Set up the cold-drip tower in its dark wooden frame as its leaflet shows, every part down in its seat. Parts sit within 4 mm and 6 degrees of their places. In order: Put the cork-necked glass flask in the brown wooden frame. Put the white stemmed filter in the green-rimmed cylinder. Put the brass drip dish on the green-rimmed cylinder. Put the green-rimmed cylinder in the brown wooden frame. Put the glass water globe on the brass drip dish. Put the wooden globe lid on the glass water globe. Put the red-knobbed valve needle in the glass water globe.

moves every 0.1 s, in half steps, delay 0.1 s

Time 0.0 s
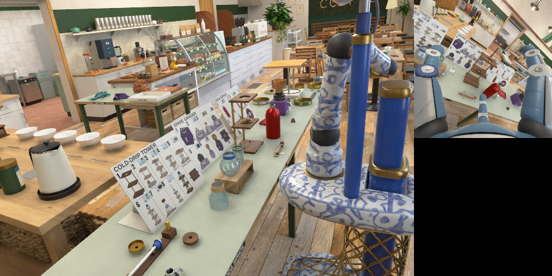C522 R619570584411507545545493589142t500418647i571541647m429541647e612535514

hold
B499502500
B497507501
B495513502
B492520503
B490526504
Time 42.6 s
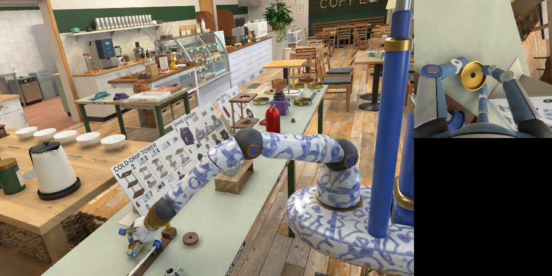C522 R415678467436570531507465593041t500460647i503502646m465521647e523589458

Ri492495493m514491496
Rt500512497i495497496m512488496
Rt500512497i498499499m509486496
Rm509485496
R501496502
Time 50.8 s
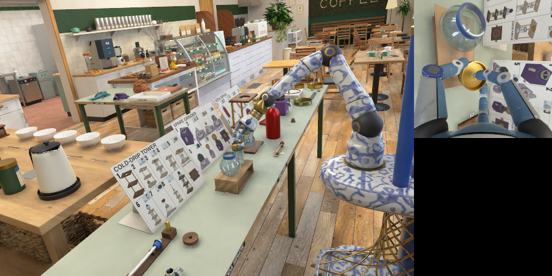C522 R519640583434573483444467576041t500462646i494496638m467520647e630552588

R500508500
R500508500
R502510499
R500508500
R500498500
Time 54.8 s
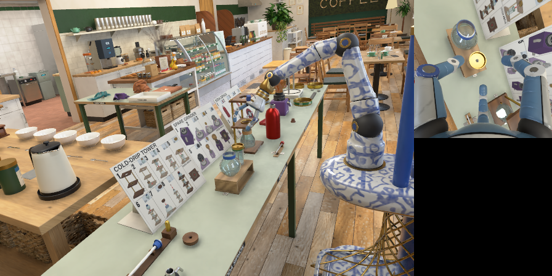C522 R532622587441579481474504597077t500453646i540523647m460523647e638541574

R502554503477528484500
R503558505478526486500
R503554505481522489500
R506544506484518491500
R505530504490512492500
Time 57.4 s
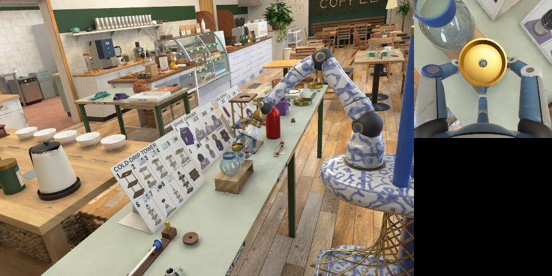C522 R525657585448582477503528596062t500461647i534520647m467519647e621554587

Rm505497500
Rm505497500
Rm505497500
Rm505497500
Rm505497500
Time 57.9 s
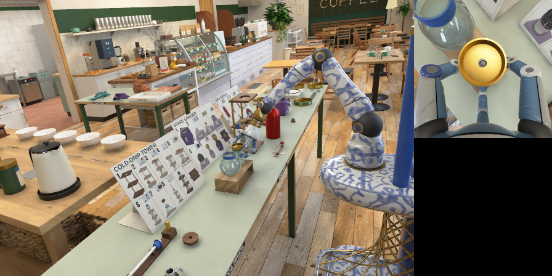C522 R525657585448582478503528596057t500459647i534519647m475514647e621554587

Rm505497500
Rm502499500
Rt500506499i492496498m508496497
Rt500513497i484491495m514492493
Rt500517495i479488492m519489489
Rt500516496m518490490
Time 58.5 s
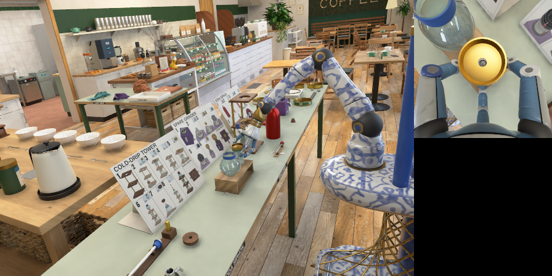C522 R525657585448582478503528596049t500461646i531519646m481511646e621554587

Rm515492492
Ri482487493m515492493
hold
hold
R499480498
R499458498i483486493m515493493
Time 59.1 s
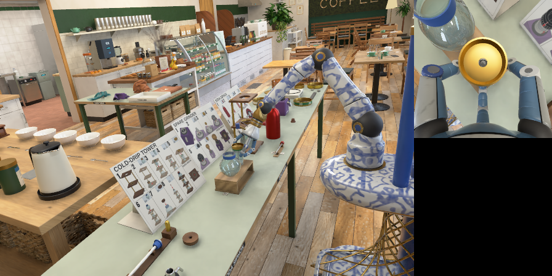C522 R525655585448582478503528596047t500462646i530519646m482510645e622554586

R505438497500502500500e525470473
R513432498503506498500i484484493m513494494e530462458
R531432499508514494500
R546438500510520493500i484484493m510495495
R557436520509526496500
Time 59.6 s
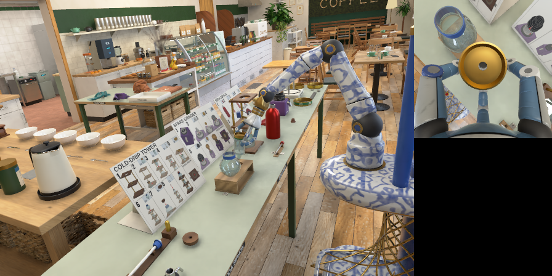C522 R530641585449584485511524596045t500462646i530519646m484509644e627546577

R563434544507532500500i484483493
R562440564504532507500
R560448575502530513500
R558458586501528516500
R556464590501526519500i485483492m509495496
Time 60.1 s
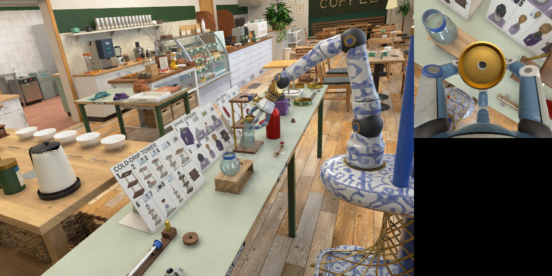C522 R547624602441581504537522590045t500462646i530518646m485509644e642535557

R554472591500526522500
R556478595500526522500
R558484594501526523500t500516495i485482492m508495496
R560490592500526524500
R562496593500528524500i485482493m507496497e527504530
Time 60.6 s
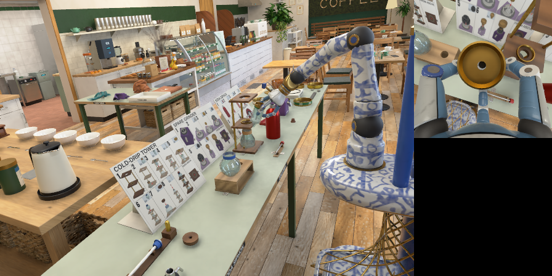C522 R561619626429567519551531580045t500461646i531517646m485509644e647535557

R561500591501528523500
R560504582501526523500
R554506572502524521500
R542506556501520516500m505496497
R529504536501514509500
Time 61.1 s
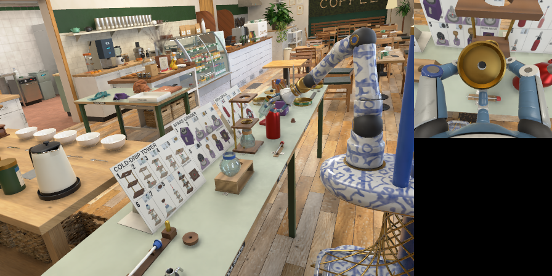C522 R574619646423554535560541569046t500461646i531517646m485509644e653537565

R516502516501506504500
Ri485482492m505497498
hold
hold
R500498500m504497498
R497500502
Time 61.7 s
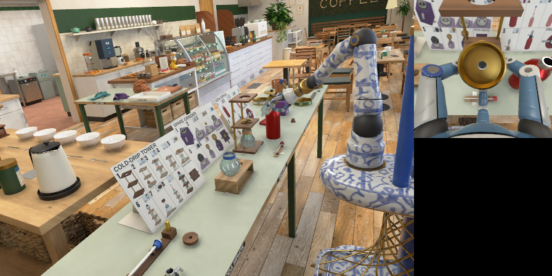C522 R577620649423552538562543566046t500461646i531517646m485509644e655538568

R481506508501502502500
R462512516
R450514522502502503500m503497499
R445516525e499526556
R449518525502500503500
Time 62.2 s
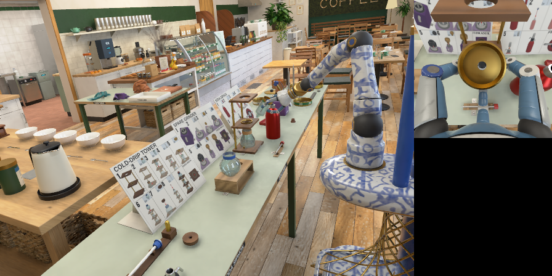C522 R569623653423550539562543566046t500461646i531517646m484509645e655540574

R455518523502500503500
R460516520500500500500
R464514515498500497500
R469510511493500490500
R473506513493500486500
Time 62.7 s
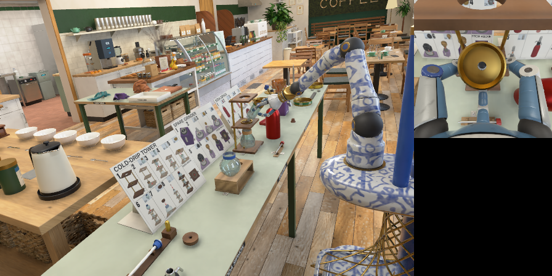C522 R558628658423551538562543566046t500461646i531517646m484509645e652547586

R475500517493502483500
R474498515491502480500
R473496511490500478500
R478498510490500478500
R485504510490502482500
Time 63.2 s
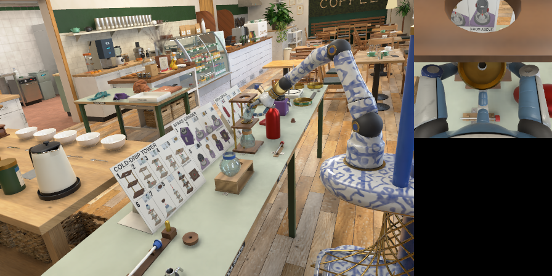C522 R551629661434567533568537563046t500461646i531517646m484509645e638547584

R487506506493502486500
hold
R498500501
hold
hold
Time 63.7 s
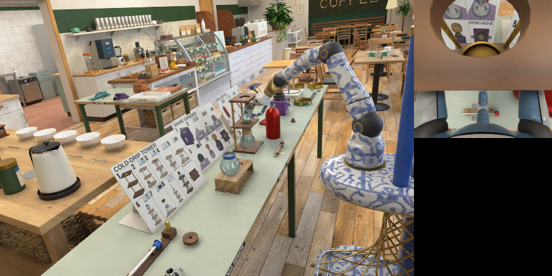C522 R550630663440574531572533561046t500461646i531517646m484509645e629548583

hold
R502502499501500497500
R502506499
R502508499
R503508501
R500508500
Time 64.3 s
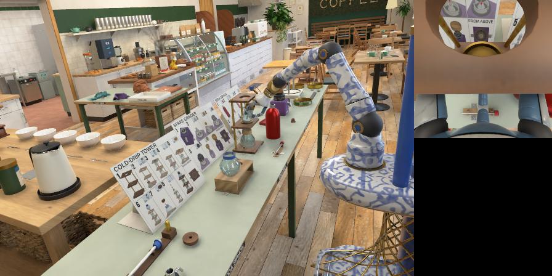C522 R550632662441574531572532561046t500461646i531517646m484509645e628548583

R499508498
R502498499
hold
hold
hold
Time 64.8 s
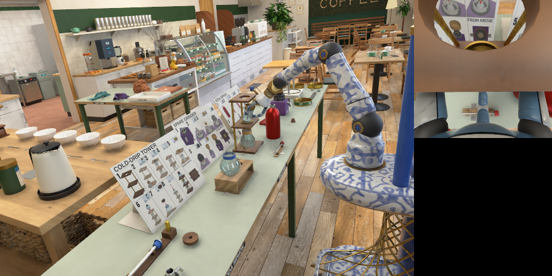C522 R550632663441574531572532561046t500461646i532517646m485509645e628548583

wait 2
Rt500512497i488489495m502498499
R499500498t500503499i497496499m500499500
Rt500499500i501500500m499500500
Rt500499500m499501500
Rt500498500i502500500m498501500
Rt500498500i502500500m497502500
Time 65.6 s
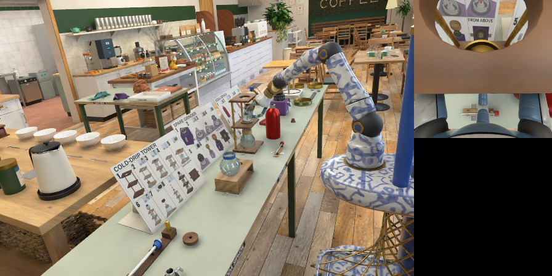C522 R550632662441574531572532561049t500459646i533518646m484509645e628548583

Rt500494500i505503500m492505501
Rt500491500i507505500m484509501
Rt500494500i505504500m481511501
Rt500499500i502502500
Rt500503500m491505500
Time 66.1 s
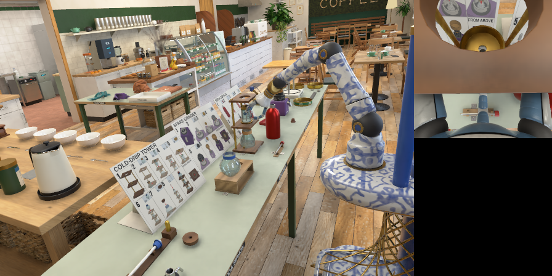C522 R550632662441574531572532561070t500451646i539522646m470517646e628548583

Rt500504500
hold
hold
R503498501
R519496492
R537494483
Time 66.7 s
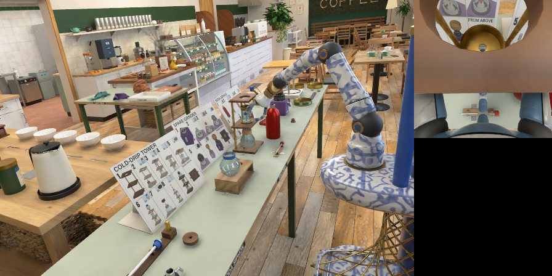C522 R550632662441574531572532561074t500454646i539522646m462522646e628548583

R551492475
R559490473
R565482468499500498500
R566474465t500497500i502502500m497502500
R545478460499496498500t500492500i507505500m492505500
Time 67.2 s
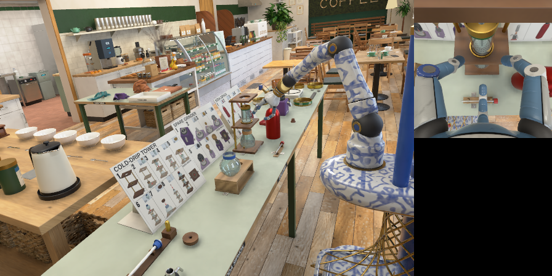C522 R563630656441574531573532561074t500454646i539522646m462522646e637542576

R519488456499492498500t500486500i512507500m487507500
R488502443499484498500t500484500i514508500m486508500
R465510427499478498500t500489500
R451514413498474497500
R444514405498472497500
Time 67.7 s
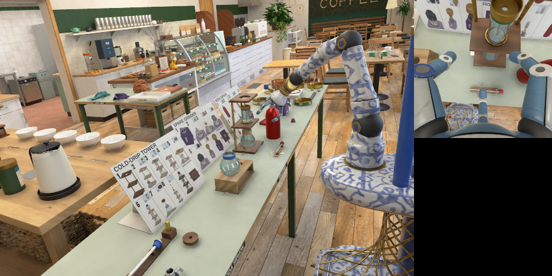C522 R565628642439575525566532568108t500437646i553531647m447531646e641538567

R442514404499472498500
R444516403499472498500
R444516403498470497500
R443516401498470497500
R443516401499470498500
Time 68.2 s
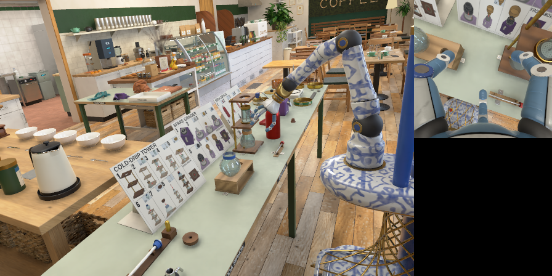C522 R549632614436577507546531583111t500436646i555532646m445532646e637537563

R443516401499470498500
R442516404499470498500
R442514404499472498500
R441514402499472498500
R442514404499472498500
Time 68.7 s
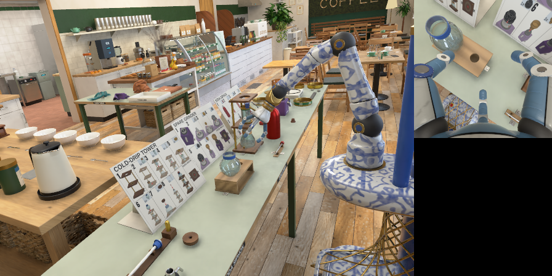C522 R535636590438578492526530592111t500436646i555532646m445532646e631538563

R446514409499472498500
R451512417499474498500
R463510434499480498500
R475506456500488500500
R488502479498494501500
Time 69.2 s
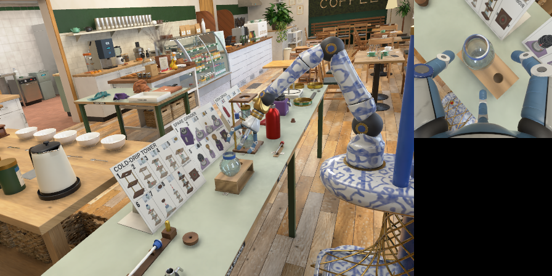C522 R522640568443579477505530595111t500436646i555532646m445532646e621542564

hold
hold
hold
R489520495e488510515
R477540491e472522526
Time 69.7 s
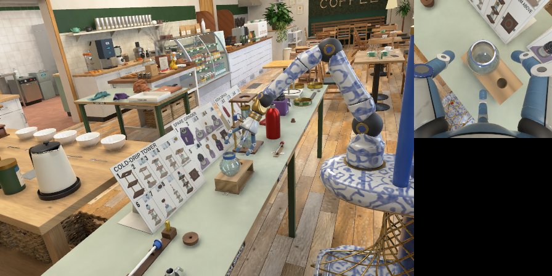C522 R521640565444579475502531595111t500436646i555532646m445532646e620542564

R468558488e459532532
R467564486501500502500
R473556489
R480540492
R489520495
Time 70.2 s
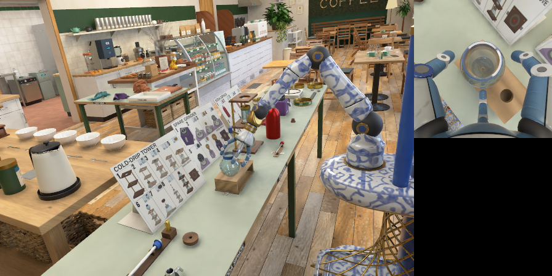C522 R513655562444579475502531595111t500436646i555532646m445532646e609552573

hold
hold
Rt500505500i497498500m503498500
Rt500507500i495497500m505497500
Rm505497500
Ri495497500m505497500
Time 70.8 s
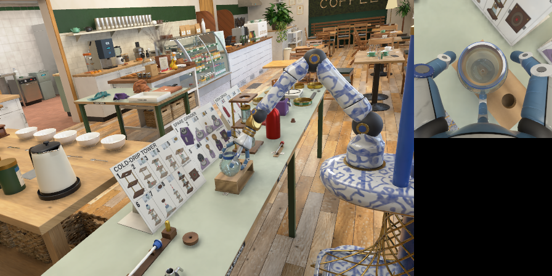C522 R512656561443579476502531595105t500440646i553530646m447530646e608552573

Ri495497500m505497500
Ri495497500m501499500
R500500500t500502500i495497500
Rt500503500i499500500
Rt500504500
Ri494496500m507496500
Rt500510500i484490499m517491500
Rt500517499i475485496m525486497
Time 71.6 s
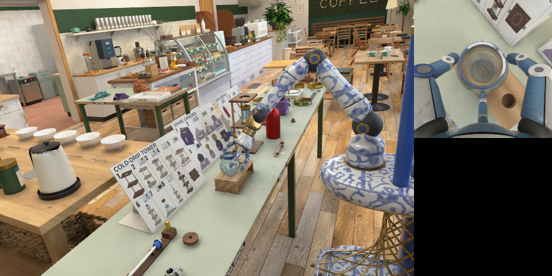C522 R512656562443579476502531595094t500445646i547527646m452528646e608552573

Rt500519498i474485495m526486496
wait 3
R500478500
R500456500
R502440499
R503434501
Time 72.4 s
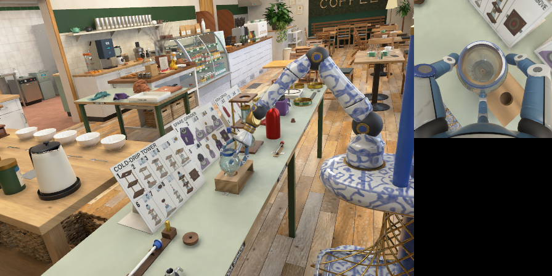C522 R512651562443579476502531595092t500445646i546527646m453527646e610550571

R509432513500504500500
R518432527500508500500
R531434549500512500500
R539436565500516500500
R545436574500520500500
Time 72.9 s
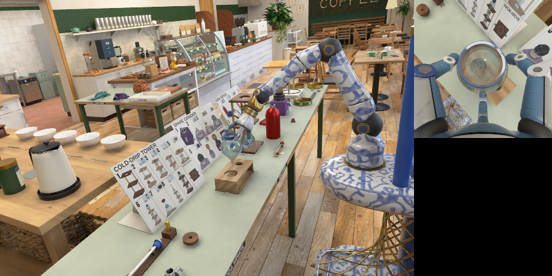C522 R517634569442579480508531595092t500445646i546527646m453527646e619542562

R545436574500520500500
R546436575500522500500
R544434576500522500500
R544434576500524500500
R544434576501524497500
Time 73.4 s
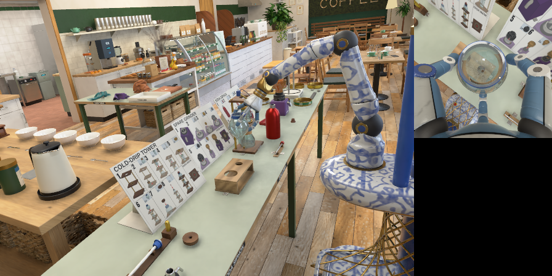C522 R530615591438578493528531591092t500445646i546527646m453527646e633536555

R544434579502526499500
R544436579500526500500
R544438579500528500500
R544438579500528500500
R542438577500528500500
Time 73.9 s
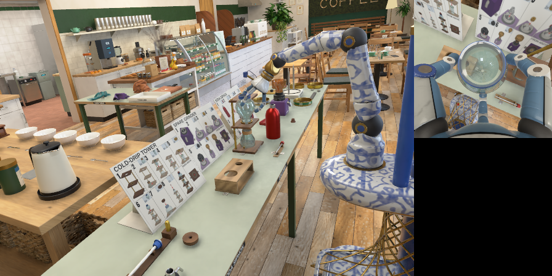C522 R540600609439579506547531582092t500445646i546527646m453527646e638534552

R544440579500530500500
R543444582500532500500
R543446582502532499500
R545450585502534499500
R545452585500534500500
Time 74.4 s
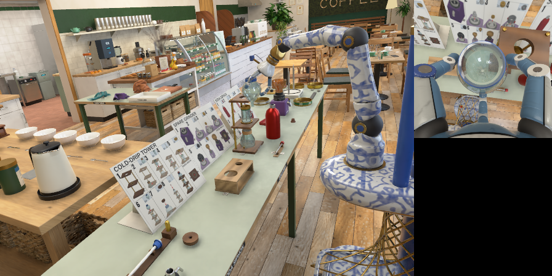C522 R552585631443579523569530566092t500445646i546527646m453527646e640534553

R539458580501530502500
R535466573503528501500
R526476557503522501500
R518482538501514502500
R511490519500508500500
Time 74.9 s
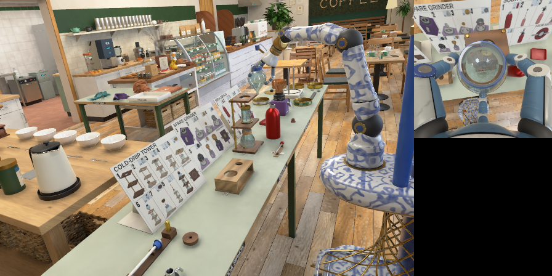C522 R561577650450579536582530548092t500445646i546527646m453527646e637536559

hold
Ri476484495m524486496
hold
R498498501
R485500513501500502500
R467500527
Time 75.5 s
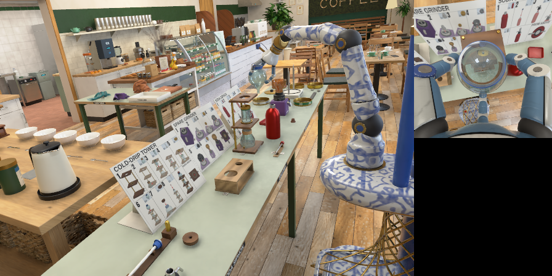C522 R562576652451579537583530546092t500445646i546526646m453527646e637536560

R447502543501500502500
R435502551
R438506547502500503500
R451514538
R472530523
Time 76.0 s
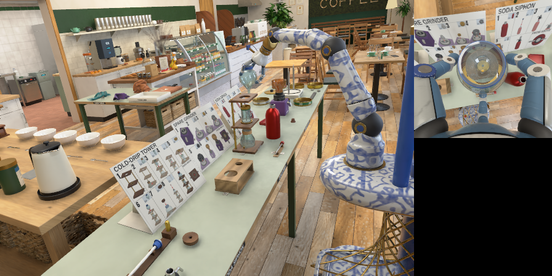C522 R549577662450578537583531546092t500445646i546526646m453527646e626544573

R488544511
R497552502
R500550500
R500546500
R502536499
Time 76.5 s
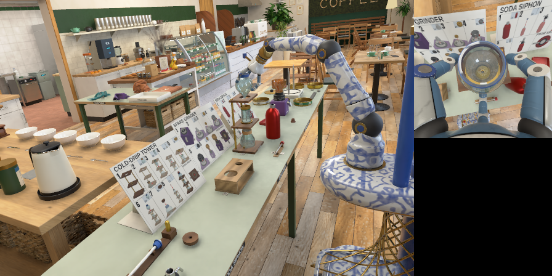C522 R545588665450578538583531546092t500445646i546526646m453527646e624546575

R502520499
hold
hold
hold
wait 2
R500502500
